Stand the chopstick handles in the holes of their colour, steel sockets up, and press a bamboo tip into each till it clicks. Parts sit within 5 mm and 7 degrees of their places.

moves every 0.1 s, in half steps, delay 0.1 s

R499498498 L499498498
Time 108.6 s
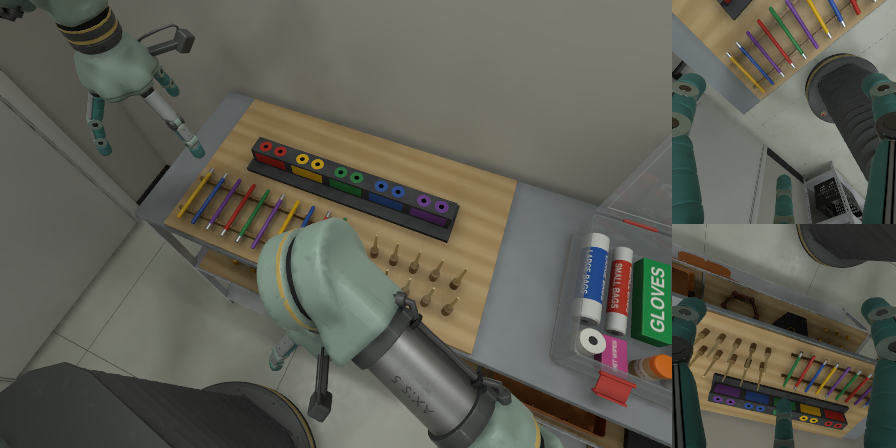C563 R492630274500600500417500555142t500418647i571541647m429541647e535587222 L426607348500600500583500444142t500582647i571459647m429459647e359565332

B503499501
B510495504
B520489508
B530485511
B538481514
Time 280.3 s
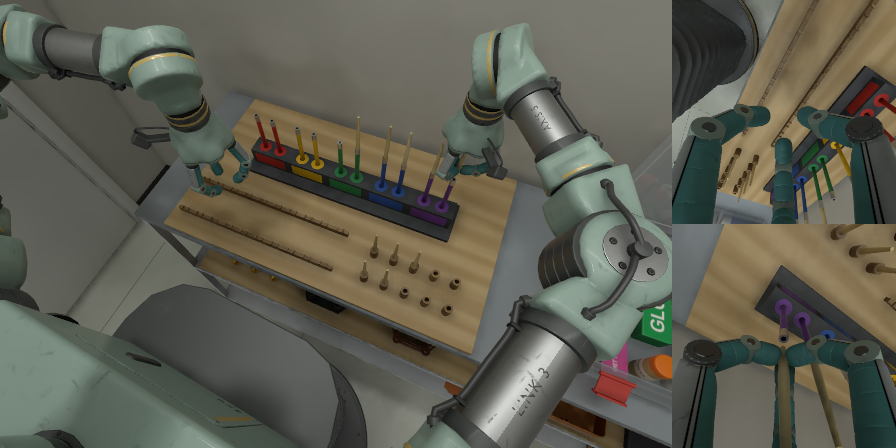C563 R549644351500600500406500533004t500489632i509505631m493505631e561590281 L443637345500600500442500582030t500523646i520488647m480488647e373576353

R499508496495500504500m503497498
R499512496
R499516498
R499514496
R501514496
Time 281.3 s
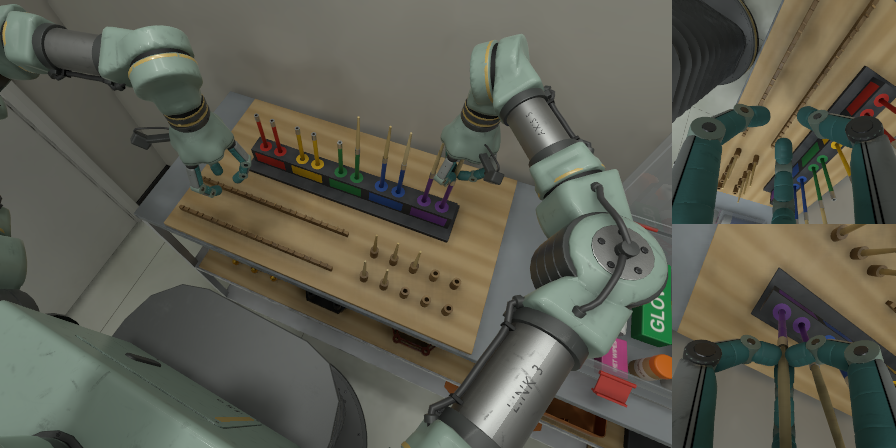C563 R549649351498600498406499533004t500489632i509505631m493504631e560593282 L443637344500600500442500582030t500523646i520488647m480488647e373576353

hold
hold
hold
R501510496
R501520496
R501528496
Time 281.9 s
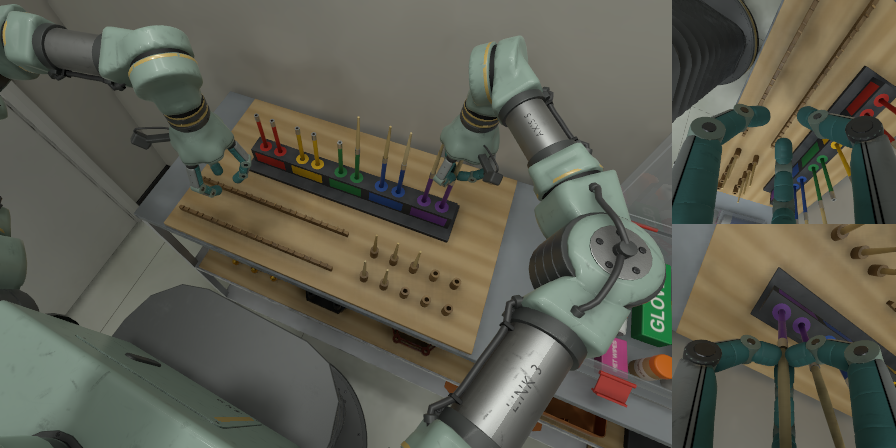C563 R549650351498600498406499533004t500489632i509505631m493504631e560593282 L443637345500600500442500582030t500523646i520488647m480488647e373576353

R501534496
R501532497
hold
R502512495t500503499i495497497m504497497
R502500495
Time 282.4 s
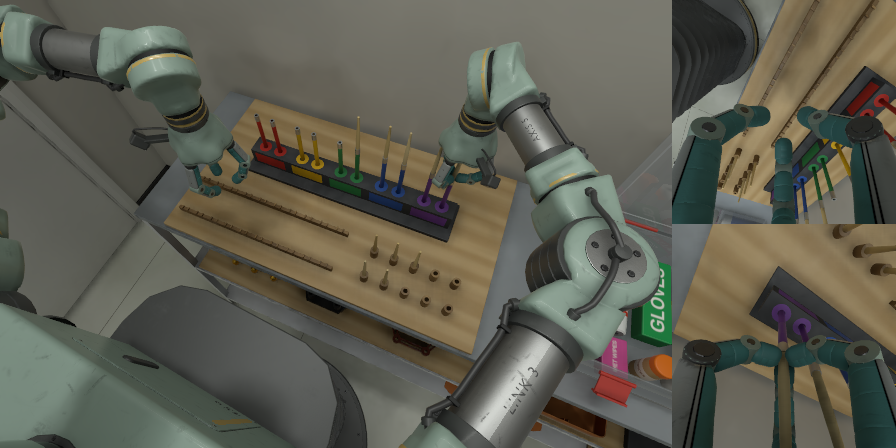C563 R549651351498600498406499533004t500489631i509505631m493505631e560595282 L442636344500600500442500582030t500523646i520488647m480488647e373576353

R502490495
R501482496
hold
hold
R498498494
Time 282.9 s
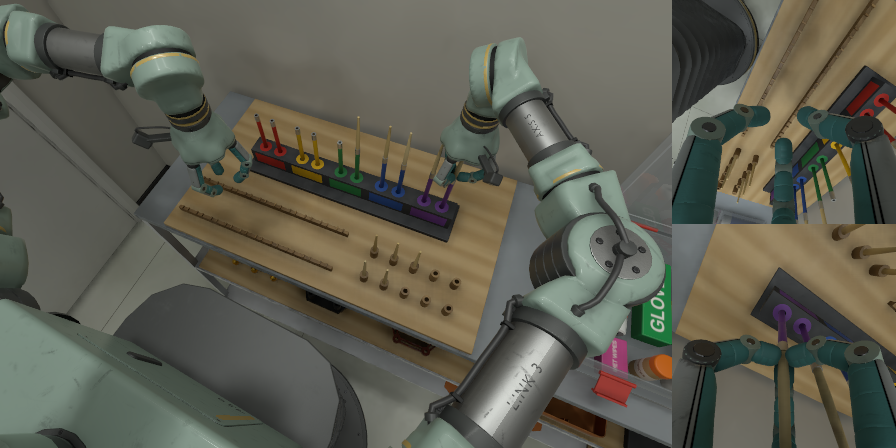C563 R549650351498600497406499533004t500488631i508505631m493504631e560594282 L443637345500600500442500582030t500523646i520488647m480488647e373577353

R499508496
hold
hold
hold
hold
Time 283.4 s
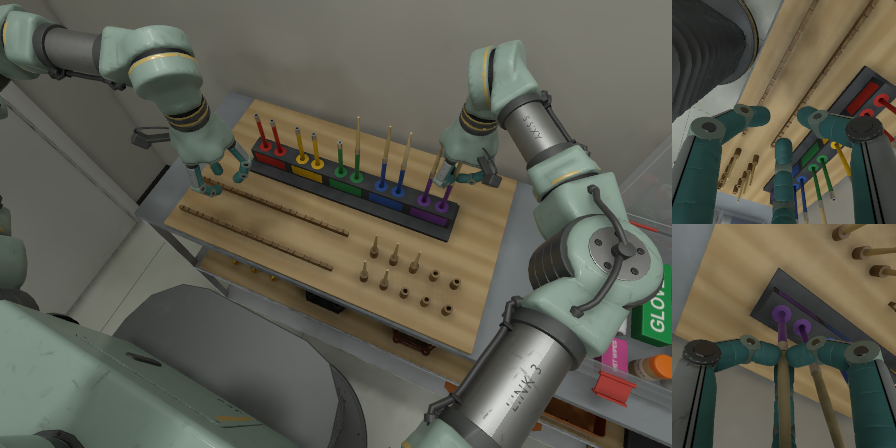C563 R549651351498600497406499533004t500488631i508505631m493504631e560594282 L443637345500600500442500582030t500523646i520488647m480488647e373576353

hold
Rt500504497i496496497
R501500496
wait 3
Lt500501500
Lt500509503i507496503m493496503
Lt500528506i524487505m476487505
Lt500544503i540477502m460477502
Lt500545498i543475497m457476497
Lt500534494i531482495m469482495
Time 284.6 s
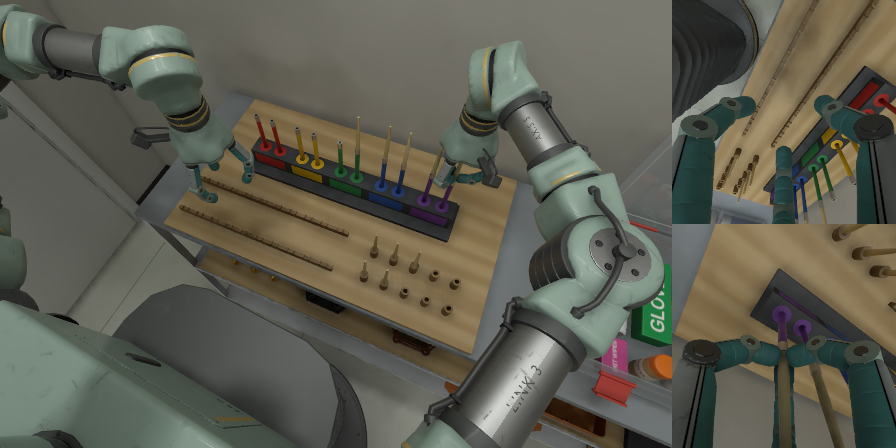C563 R549651351498600497406499533004t500489631i508505631m493504631e560594282 L443637345500600500442500582079t500549652i540477652m460477652e373576353

hold
hold
hold
Lt500499500
Rt500503498i497497497m503498498 L501498497t500494501i497502500m504502500
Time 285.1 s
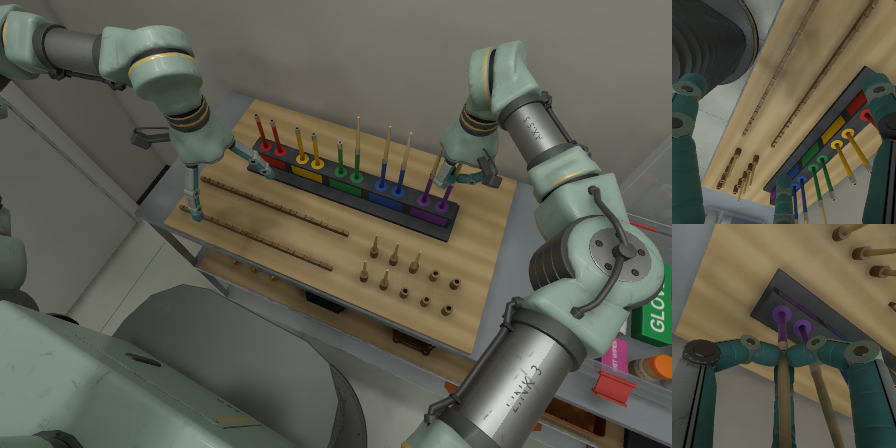C563 R549651351498600497406499533004t500489631i508505631m493504631e560594282 L443637345500600500442500582142t500583646i571459647m429459647e373576353

R499498496t500501499i499499499m501499499 L510500492t500486500i490506499m510506499
R499492496t500499500i501500500m499500500 L522504486
R501470496t500498500i502501500m498501500 L543508478t500491499i492505499m509505499
R501440497t500497500i503502500m497502500 L559512470t500494500i490505500m510506500
R501396497t500496500i504502500m496502500 L576518462t500495500i489506500m511506500
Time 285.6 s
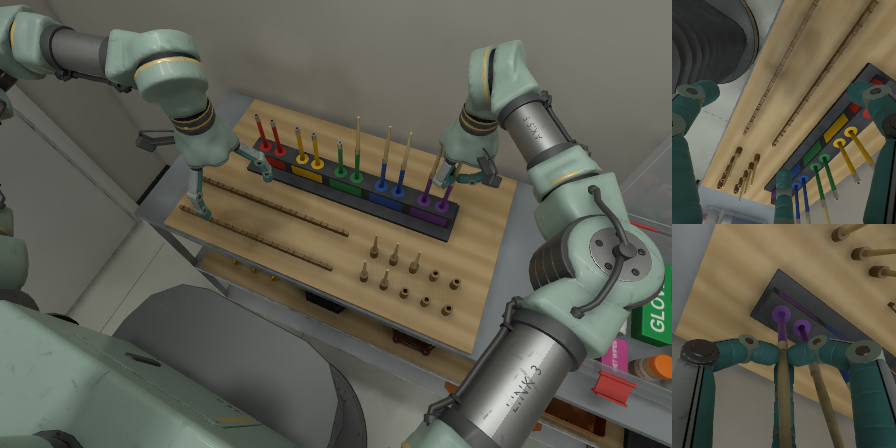C563 R549650351498600497406499533007t500487631i510506631m491505631e560594282 L445637343500600500442500582123t500568646i560465647m440465646e376577354

R500362494t500491501i509505501m490506501 L586522456t500495500i489506500m511506500
R504340482 L595526451t500494500i490506500m510506500
R514344461m493504501 L599526449t500493500i490506500m511506500
R531384421 L599528449t500492500i490506500m511506499
R548432380 L599530449t500492500i490506496m510506495
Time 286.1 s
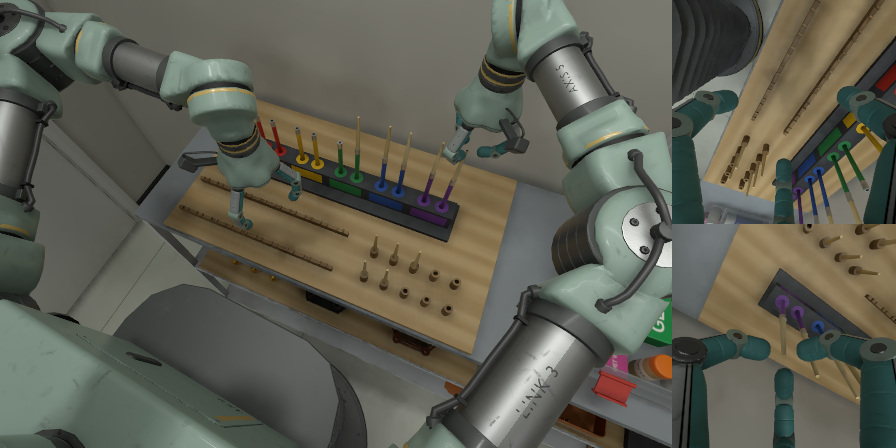C563 R550626349498600498406499533027t500478632i518511632m482511632e559577281 L462642336500600500442500582093t500559647i545474647m455474647e396579357

R559478351502500499500i501500500 L601532449t500491500i490506491m510506490
R565506338 L601532449t500491500i489506487m511507488
R565522334504502499500e589538347 L599534449t500489496i490506490m510506491
R563528335 L596536453t500488492i490506494m510506495
R557526347501500497500 L594540453t500488489i492505498m508504498
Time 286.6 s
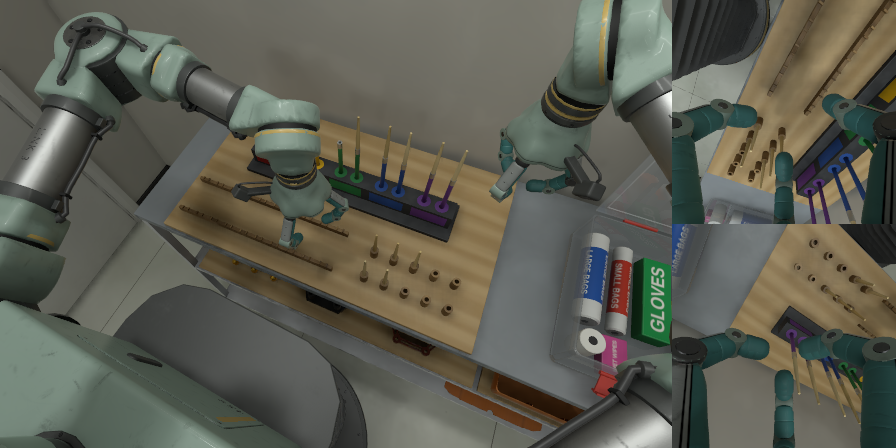C563 R562620323499600499406499533029t500477632i520511632m481511632e576575255 L482648326500600500442500582057t500545646i528484635m473484634e419584356

R549516365 L590542455t500488489i495503499m505503499
R535502398 L582544457t500490494i497502500
R524488430500500500500 L572544463t500493497
R512486462 L556542471t500495499
R504488482 L541538479t500500501
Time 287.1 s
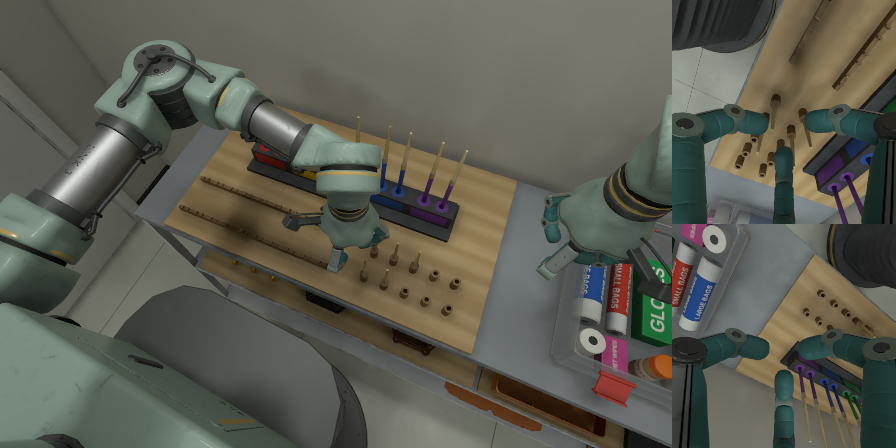C563 R572623298500600501406500534029t500477632i520511632m481511632e584580231 L500657317500600500442500582034t500528633i521488633m480488632e438591350

L525534487t500504501i495502497m504502498
L514528491t500497500i499500500m501500500
Li501500500m500500501
Li502499501m498499501
L499502496
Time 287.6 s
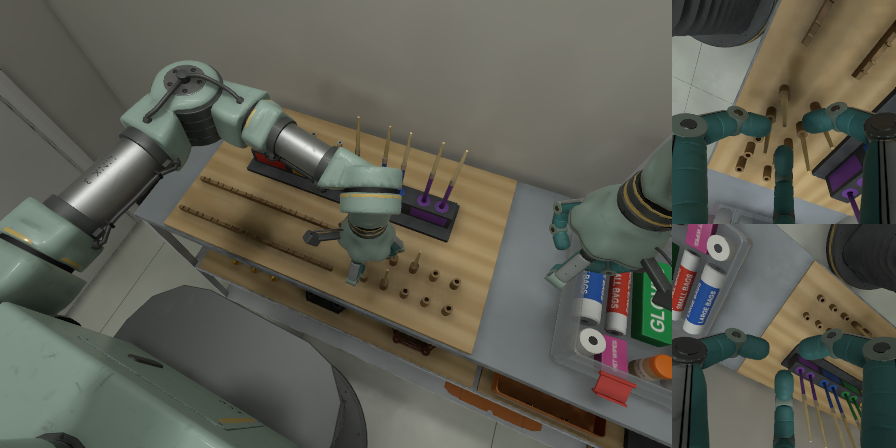C563 R572622296500600500406499534029t500477632i520511632m481511632e584579228 L506664315500600500442500582029t500525633i519489632m481489632e444596347

hold
hold
L497498499
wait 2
R494496500
L496496499
R494496500
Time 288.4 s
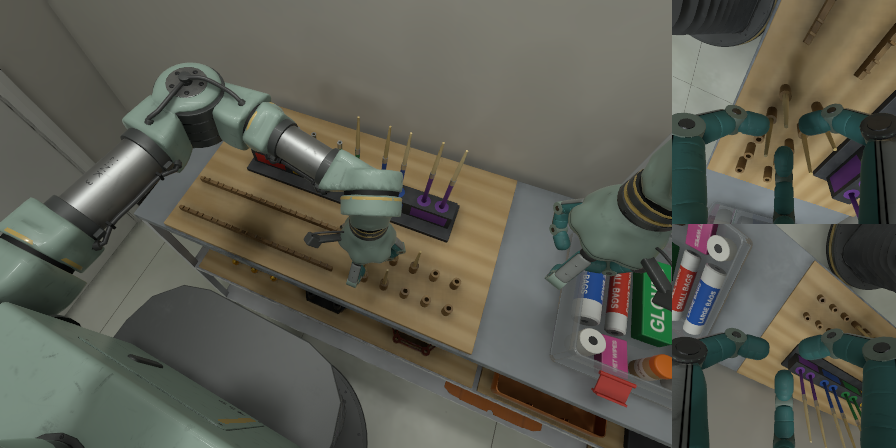C563 R572622296500600500406500534029t500477632i520511632m481511632e584579228 L506665315500600500442500582030t500523633i520489632m480488633e444596347

hold
L496498499
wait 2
L498524501t500492500i493504500m507504500
L498550501t500488500i490506500m510506500
L498576501t500489500i490506500m510506500
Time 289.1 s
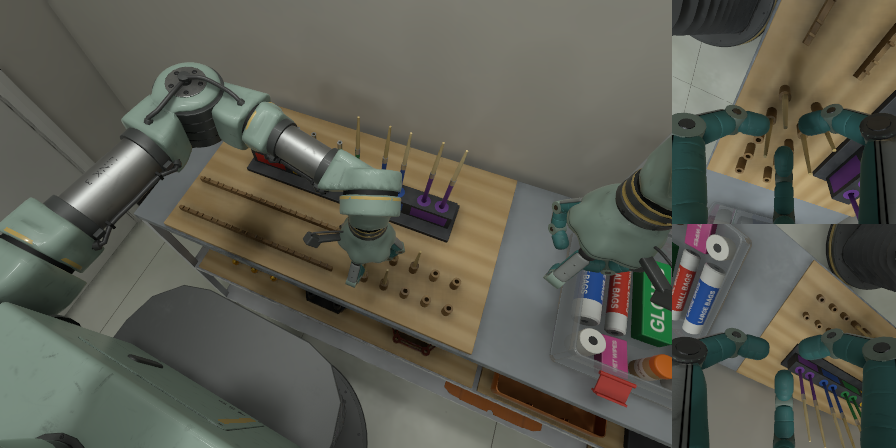C563 R572622296500600500406500534029t500477632i520511632m481511632e584579229 L506665315500600500442500582027t500521633i519489632m481489633e444597347

L500586500t500499498i497502498m503502498
L500580500t500499500i498501500m503501500
L497564499t500500499i498501499m502501499
L497540499t500496499i495503498m505503498
Lt500500499i499500500m500501500
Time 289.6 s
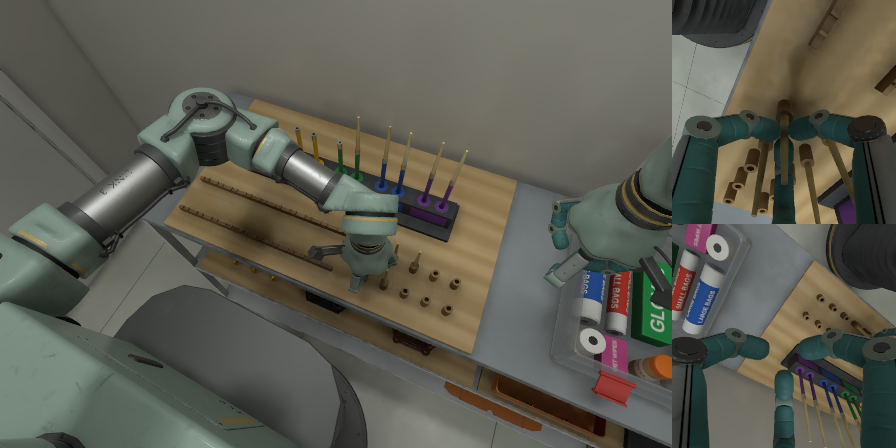C563 R572622296500600500406500534029t500477632i520511632m481511632e584579229 L506680315500600500442500582008t500512632i510494632m490494632e444607346

L497508499t500498500i498501499m502502499
Lt500497498i496502497m504503497
Lt500495497i495504496m506503495
Lm506503496
Lt500496498i496503497
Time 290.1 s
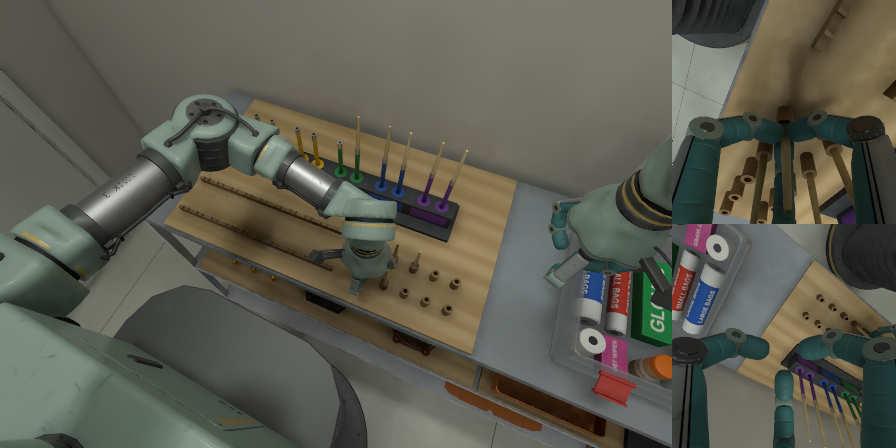C563 R572621296500600500406500534029t500477632i520511632m481511632e584579229 L506683315500600500442500582004t500511631i508495631m492495631e444609345

Lm505503497
L497496499
L497480499
L497460499e503468503
L497444499
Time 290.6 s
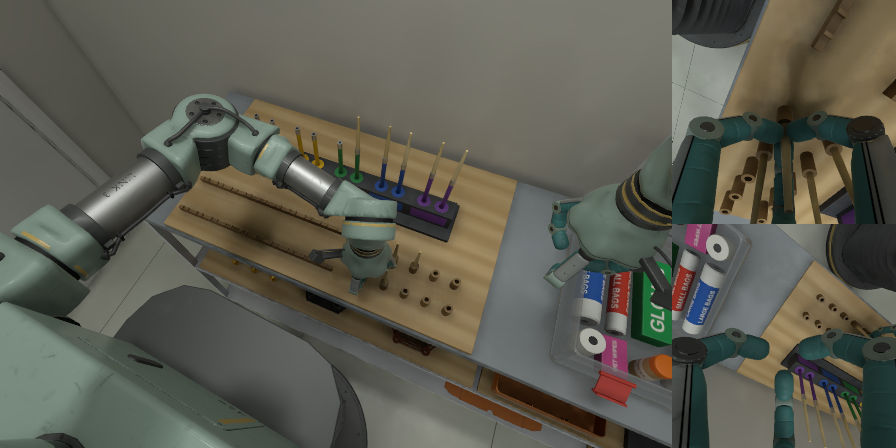C563 R572622296500600500406500534029t500477632i520511632m481511632e584579229 L506682315500600500442500582004t500511631i508495631m492495631e444609345

L496440501
L487454511
L478474523
L474502528
L477524530
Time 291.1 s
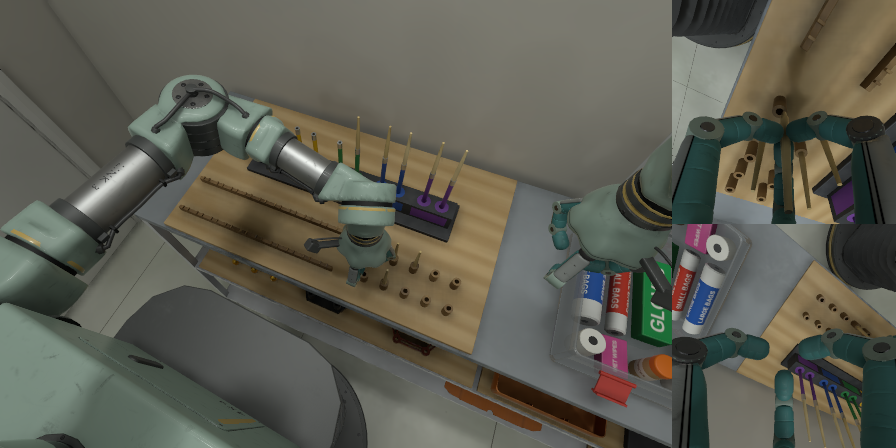C563 R572621296500600500406499534029t500477632i520511632m481511632e584579229 L505674317500600500442500582004t500511631i508495631m492495631e443602347

L484544521
L489554510
L494562502
L496564499
L497556499
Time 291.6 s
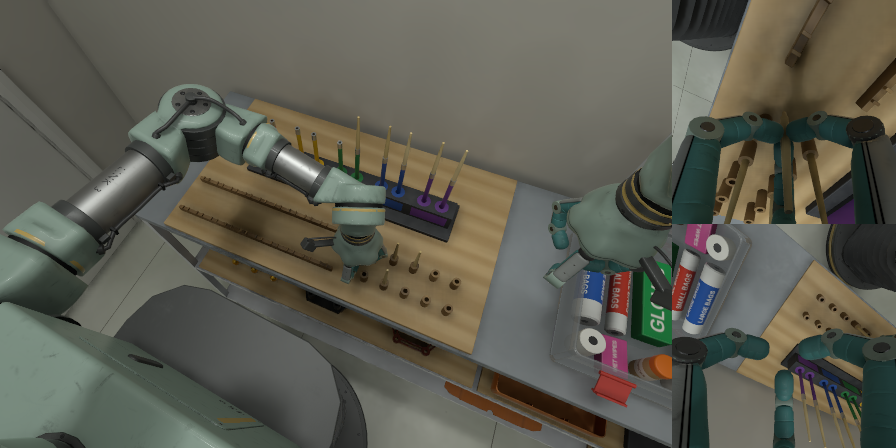C563 R572622296500600500406499534029t500477632i520511632m481511632e584579229 L502683320500600500442500582004t500511631i508495631m492495631e440607348

L496548499
L496534499
L496516499
L496478499
L496440499
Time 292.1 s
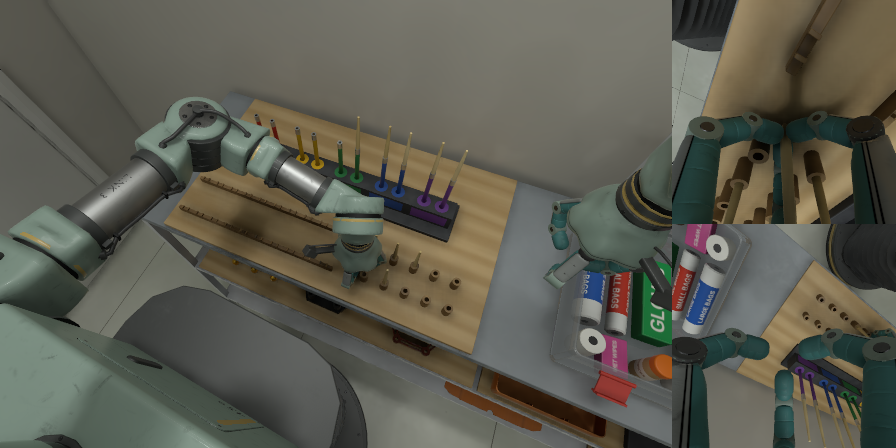C563 R572621296500600500406500534029t500477632i520511632m481511632e584579229 L503689320500600500442500582004t500511631i508495630m492494631e440612347

L498390501
L496348501
L491326505500498500500t500496497i497503498m504505497
L488316513
L480318526500494500500
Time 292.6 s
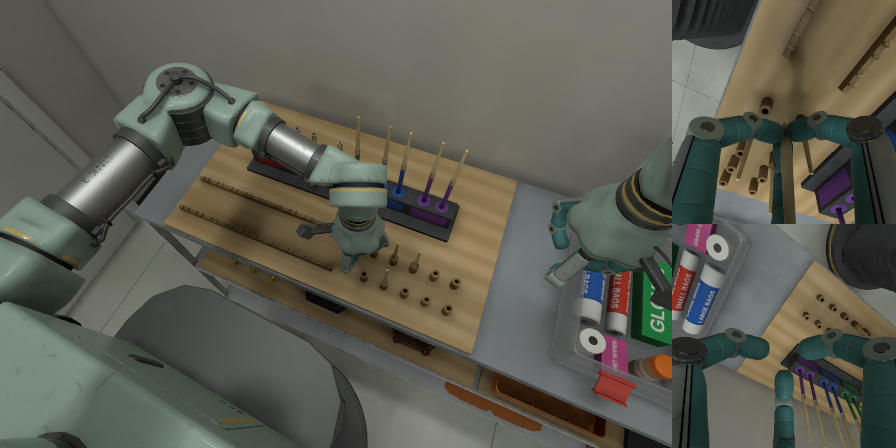C563 R572621296500600500406499534029t500477632i520511632m481511632e584579229 L502666321500600500442500581004t500511632i508495631m492494631e439598349

L471322542500490500500
L462332565498486501500
L455346587498482501500
L449372612498476501500
L446398634500472500500
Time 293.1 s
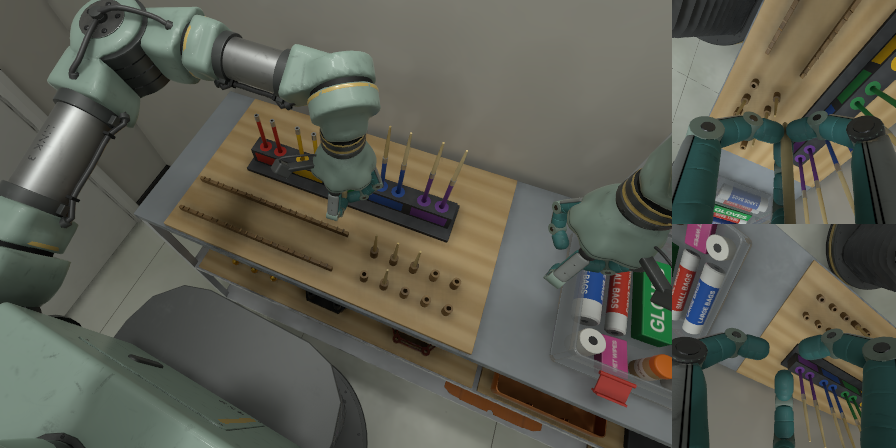C563 R572622296500600500406499534029t500477632i520511632m481511632e584579229 L496633333500600500435500576004t500511632i508496631m492495631e429575351

L451436654500468500500
L462470667500466500500
L485516665500462500500
L506556651502462499500
L522590613503468501500
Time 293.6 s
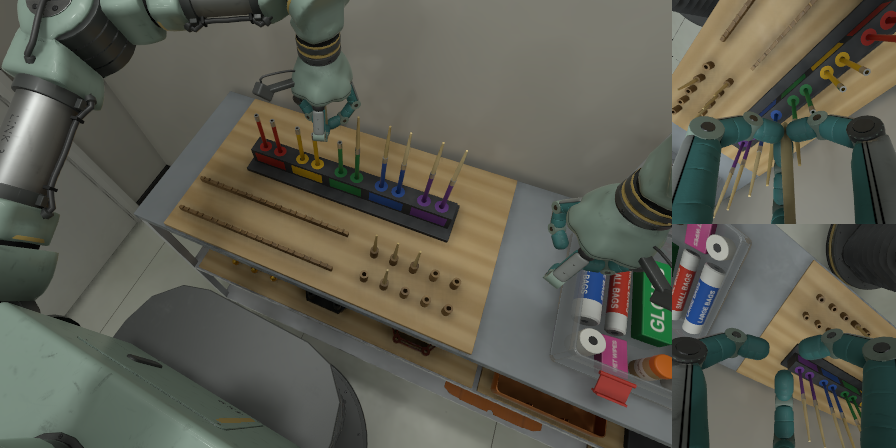C563 R572621296500600500406500534029t500477632i520511632m481511632e584579229 L490625363500600499420501560004t500511632i508496631m492495631e419568352

L528606573503478501500
L525598534
L515578512
L505548502
Lt500495497i497502499m503506497
